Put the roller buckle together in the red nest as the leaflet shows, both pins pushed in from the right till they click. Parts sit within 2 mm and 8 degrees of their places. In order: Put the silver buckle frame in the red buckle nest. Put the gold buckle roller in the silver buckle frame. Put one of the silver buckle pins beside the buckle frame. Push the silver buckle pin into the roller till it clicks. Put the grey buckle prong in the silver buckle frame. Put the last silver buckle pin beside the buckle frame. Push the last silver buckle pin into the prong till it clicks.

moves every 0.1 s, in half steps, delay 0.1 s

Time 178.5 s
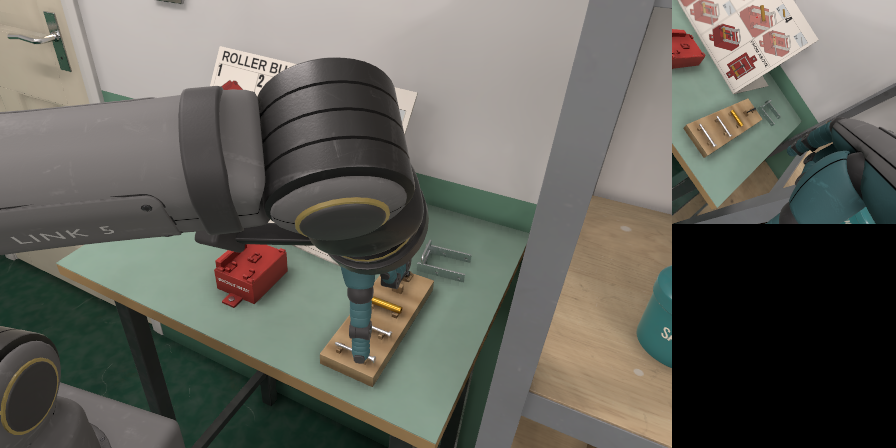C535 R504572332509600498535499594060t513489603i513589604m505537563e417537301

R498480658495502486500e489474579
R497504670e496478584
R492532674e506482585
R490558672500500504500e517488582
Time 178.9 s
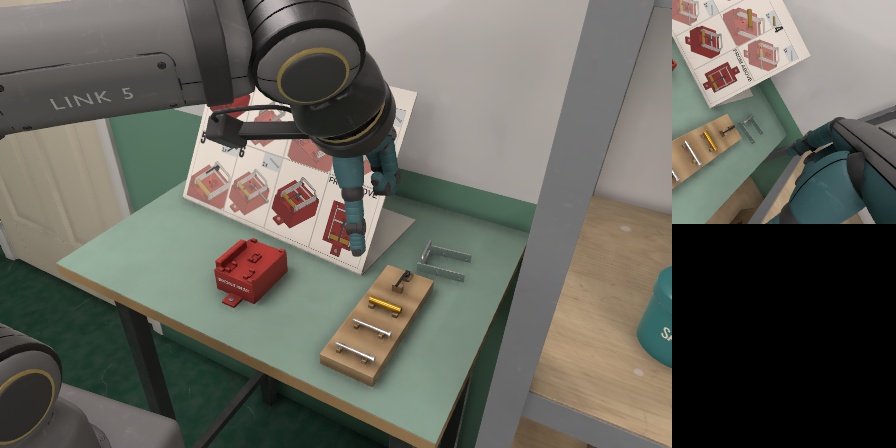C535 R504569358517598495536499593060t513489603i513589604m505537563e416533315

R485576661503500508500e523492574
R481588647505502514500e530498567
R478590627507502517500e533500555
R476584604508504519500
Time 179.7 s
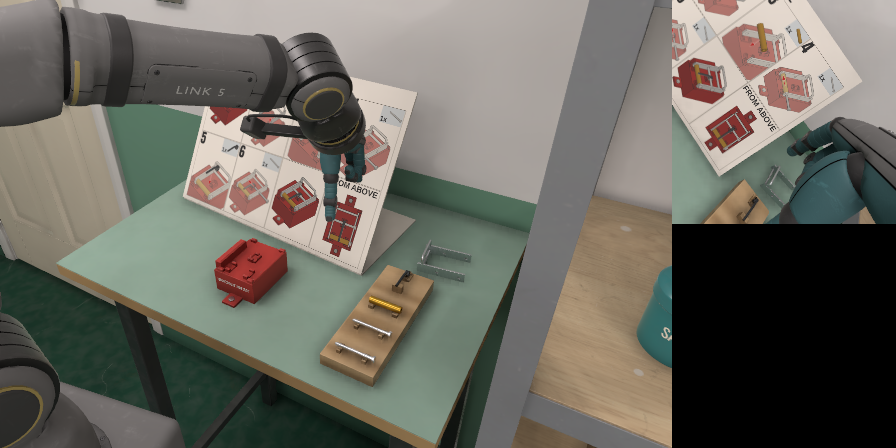C535 R497593398501600499538500592060t513489603i513589604m505537563e425532332

hold
hold
hold
hold
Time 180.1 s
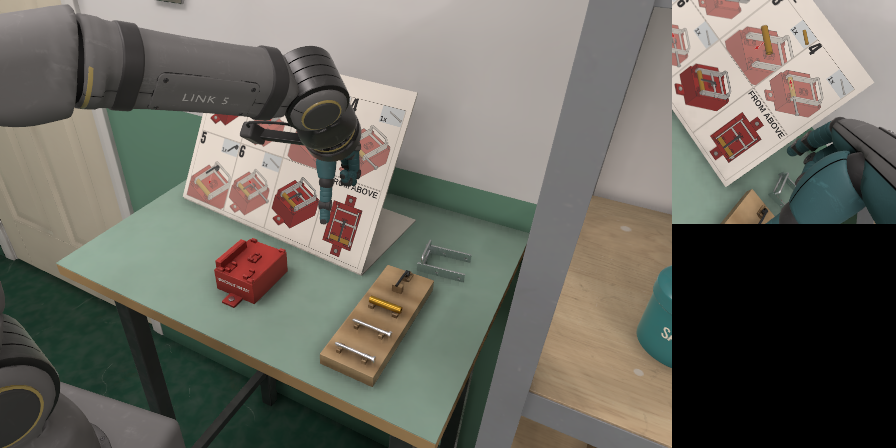C535 R496595400501600500539500592060t513489603i513589604m505537563e425532332

hold
R522508506t500504501i500495501
R545518510500500502500
R577536519500502502500t500504501i500496501
R598548527t500503500
R611560542500502500500t500502500
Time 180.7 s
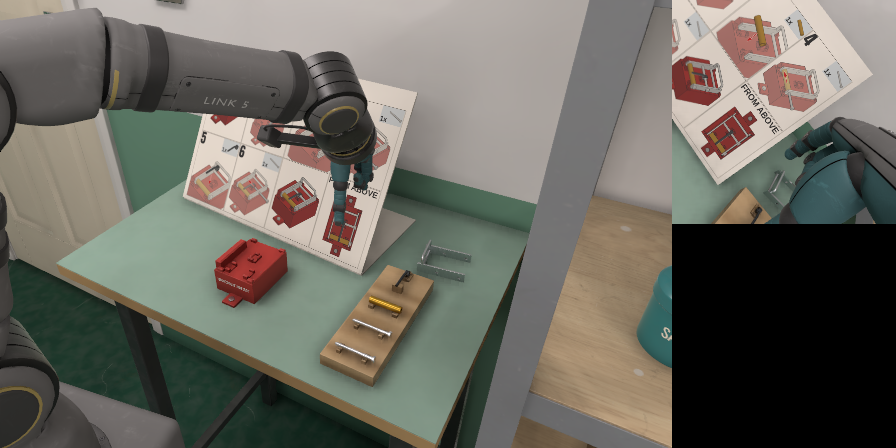C535 R507599402499600500539500592053t513494604i513584605m505537563e433535340

R615568561
R609572580
R598576593
R576580587502498498500
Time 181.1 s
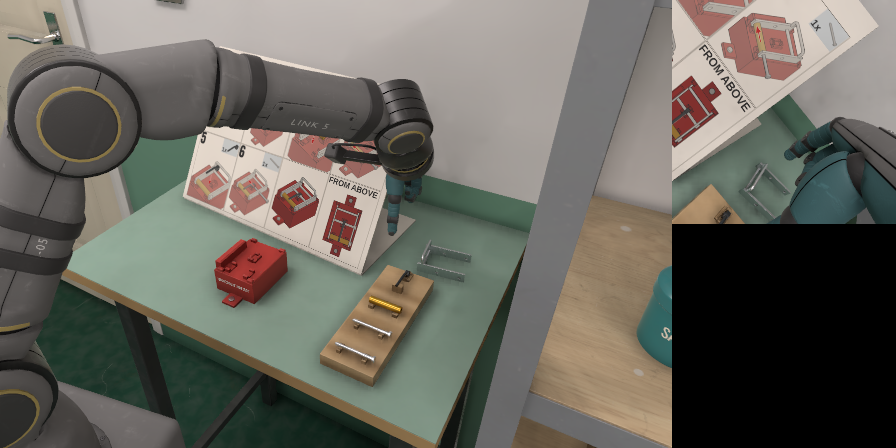C535 R523609412499600499539501592052t513495604i513583605m505537563e450548353

R556586571
R532578545
R514564523
R503540508
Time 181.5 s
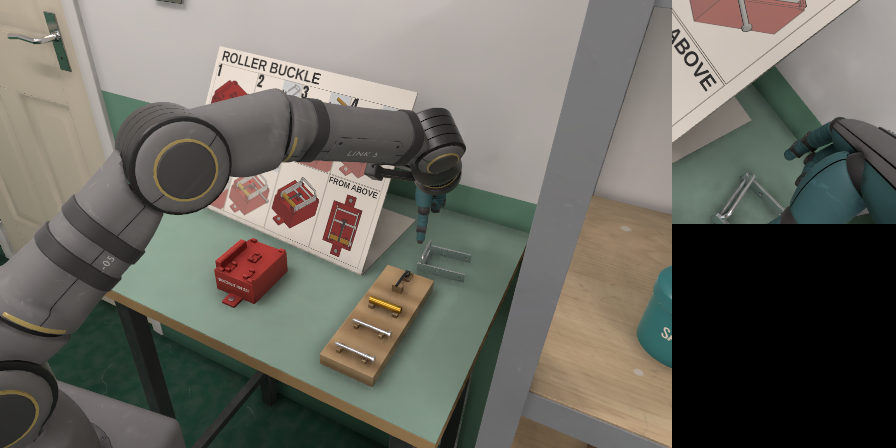C535 R532623423499600500539501592052t513495604i513583605m505537563e459561359

hold
R500506500
hold
hold
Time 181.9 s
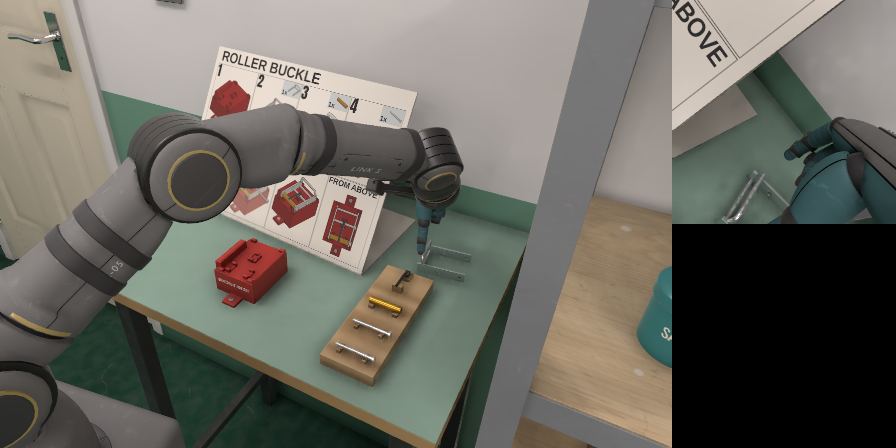C535 R532627423500600500539500592052t513495604i513583605m505537563e460561359

R499518506
R501538510
R501552512
R499554508
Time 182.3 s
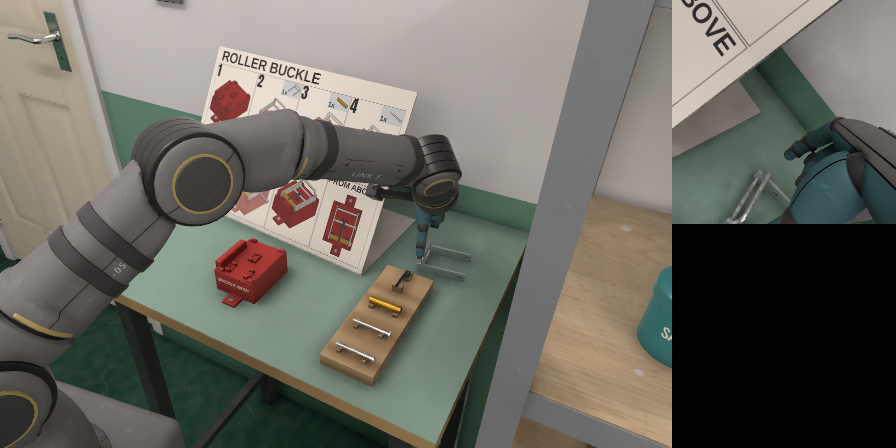C535 R532633425500600500539500592052t513495604i513583605m505537563e461563360

R500548504
R500538500
R500524500
hold
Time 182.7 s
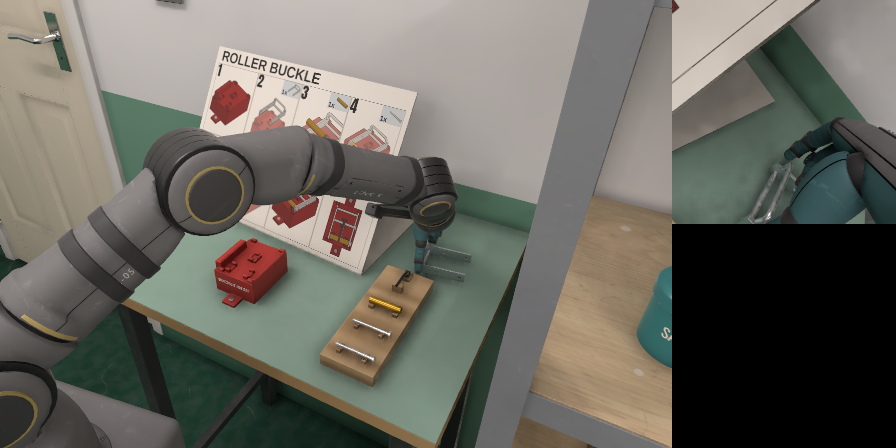C535 R532639425500600500539500592052t513495604i513583605m505537563e462566361

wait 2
R500500500t500504500i500497500
Rt500506500i500495500
Rt500506500i500495500
Rt500506500i500495500
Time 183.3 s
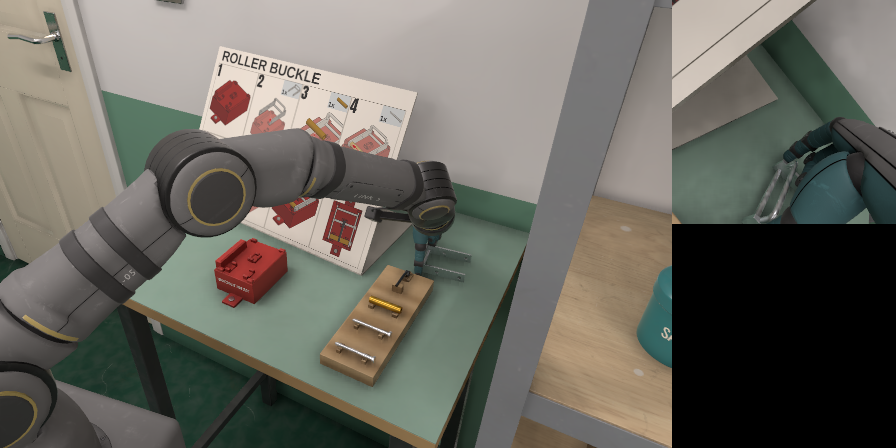C535 R532639425500600500539500592044t513501604i513579605m505537563e462566361

Rt500506500i500495500
Rt500506500i500495500
Rt500505500i500495500
Rt500501500i500495500
Rt500505500i500494500
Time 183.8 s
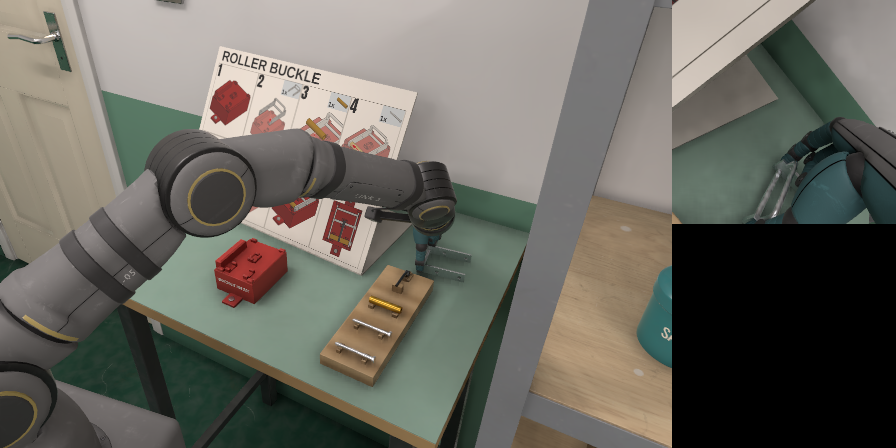C535 R532639425500600500539500592036t513506604i513572605m505537563e462566361

Rt501516499i501484499m500500497
Rt502527496i502475496
Rt502528495i502473495
R500496500498500500500t502529494i503472494m500500497
R500484500498500498500
R500468502498500496500m500500497
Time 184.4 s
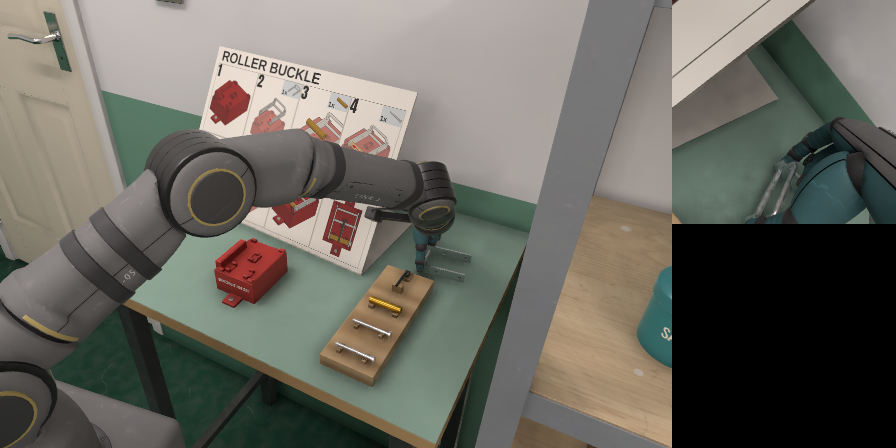C535 R532639425500600500539500592033t513508604i513571605m505537558e462566361

R498450502497500494500m500500497
R498432500497502492500
R493408491495508489500
R486392479493518487500i501471494m500500498
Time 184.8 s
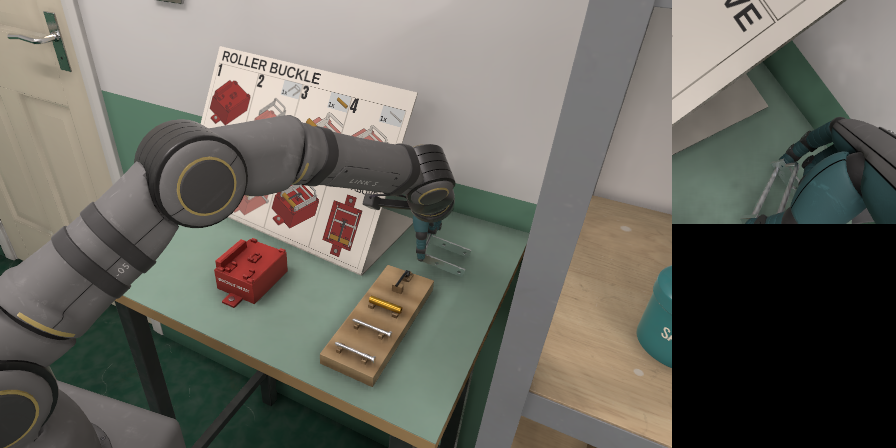C535 R532630425504600498539500592033t513508604i514571605m505537555e458561361

R470406457493540489500
R451434441497560494500
R431464440498572498500
R416480450500578500500
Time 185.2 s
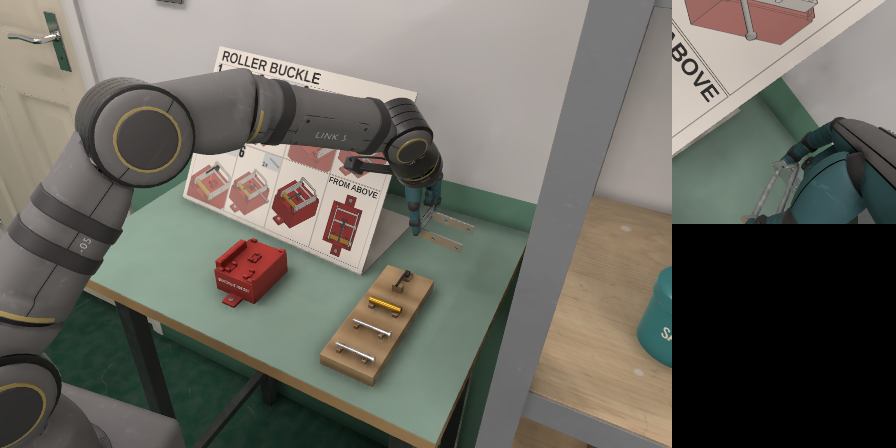C535 R527616418508599494560500580033t513508604i513571605m505537554e443547359

R403492467498580502500e369470524
R393498484498582502500e364492538
R386502498498582500500e363514548
R381504507498582498500e365532550
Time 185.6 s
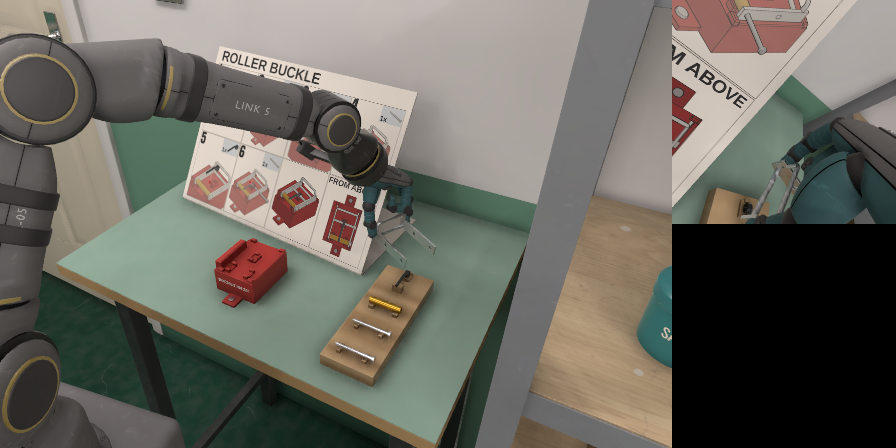C535 R510615412503600491589502545033t513508604i513571605m505537554e421544364

R376506517498582496500e371548550
R373506523498582498500e383560548
R371508528498582498500e402566541
R373508531498580498500e422566537
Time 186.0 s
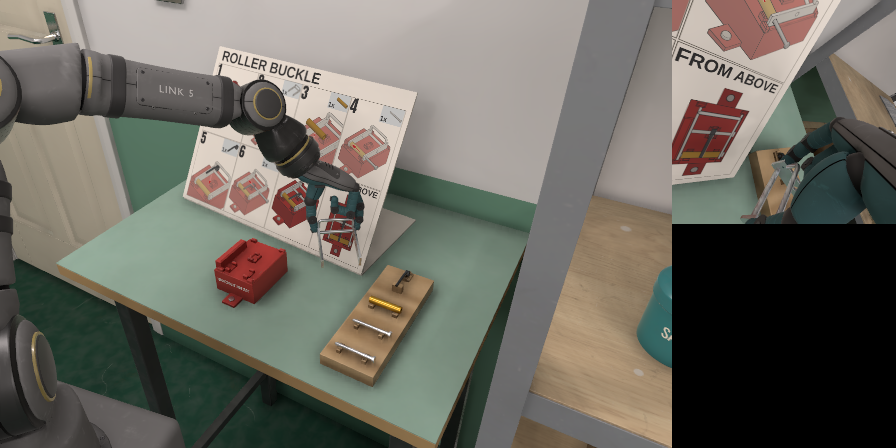C535 R490616415499600490600501500033t513508604i513571605m505537554e401552371

R381510529498576500500e443562533
R397512525498566500500e463554529
R428524518498548500500
R457532510498528502500
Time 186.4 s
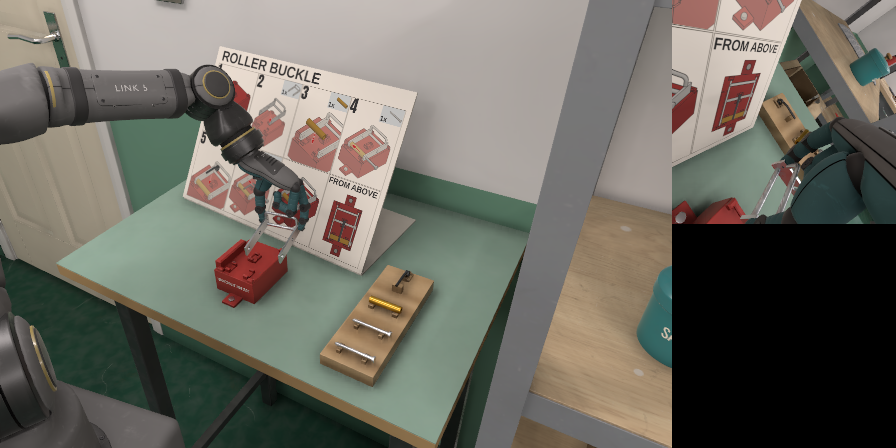C535 R470618420496600492591500459033t513508604i513571605m505537554e393561376

R482528504498514502500
hold
hold
hold
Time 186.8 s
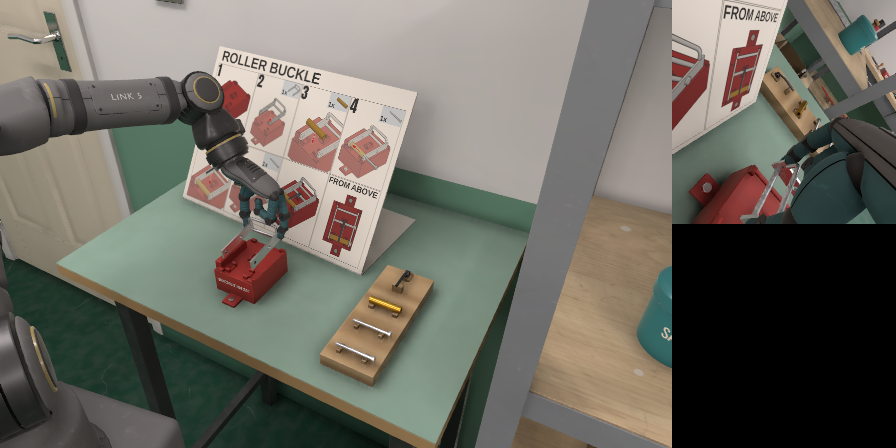C535 R466622421495599491587500451033t513508604i513571605m505537554e393563377

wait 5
R504506500
R506512503
R506518503
R504518502
